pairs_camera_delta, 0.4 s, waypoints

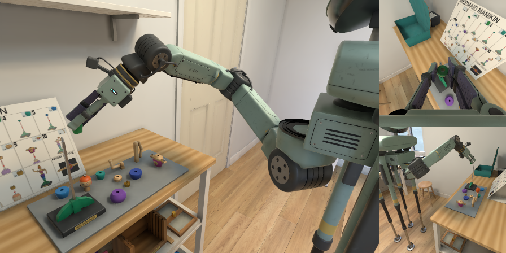R -273 -15 532, -76 65 3, -29 -38 88, 24. Base. Camera 498, 5 -92 -39

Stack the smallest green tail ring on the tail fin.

position x=-33 y=+10 z=-14 rotation rx=+0.0 ry=-0.1 rz=+0.1 grip=-10 | base forward=+0 left=+0 turn_left=+0.0
